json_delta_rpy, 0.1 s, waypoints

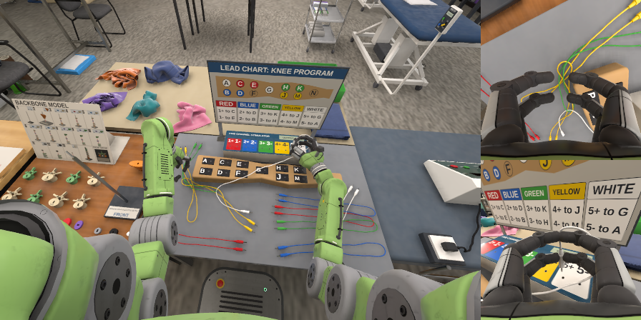R 680 -179 914, 91 42 0, 42 -91 0, 0, tips 19 -7 133, 18 4 132, -18 10 131, -18 -10 131. L 491 310 854, 0 0 -100, 93 -38 0, 19, tips 18 18 130, 18 -17 130, -18 -17 130, -18 17 130. Base. Camera 105 8 1542, 57 6 -82, 11 -99 0

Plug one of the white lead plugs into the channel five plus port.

{"right": {"position": {"x": 1.6, "y": -0.9, "z": -6.9}, "rotation": {"roll": 0.8, "pitch": 0.3, "yaw": -0.1}, "thumb": {"thumb_x": -0.1, "thumb_y": 11.3, "thumb_z": -8.3}, "index": {"index_x": 0.0, "index_y": -17.0, "index_z": -11.4}, "middle": {"middle_x": 0.0, "middle_y": -14.1, "middle_z": -8.3}, "ring": {"ring_x": 0.0, "ring_y": 14.2, "ring_z": -8.3}}, "left": {"position": {"x": -0.5, "y": 0.4, "z": 0.1}, "rotation": {"roll": 0.0, "pitch": 0.2, "yaw": -0.6}, "thumb": {"thumb_x": 0.0, "thumb_y": 0.1, "thumb_z": 0.0}, "index": {"index_x": 0.0, "index_y": -0.9, "index_z": 0.2}, "middle": {"middle_x": 0.0, "middle_y": -0.9, "middle_z": 0.2}, "ring": {"ring_x": 0.0, "ring_y": 0.8, "ring_z": -0.1}}, "base": {"forward": 0.3, "left": 0.2, "turn_left": 0.0}}
